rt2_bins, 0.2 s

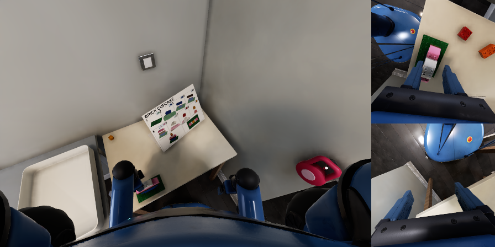R 215 -224 169, 0 0 -100, 0 100 0, 94. L 278 225 139, -1 2 -100, 83 55 0, 46. Base. Camera 102 -4 904, 58 -3 -82, -6 -100 0

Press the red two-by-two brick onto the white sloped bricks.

0 128 128 128 128 128 128 0 130 154 128 133 133 193 131 128 128 128
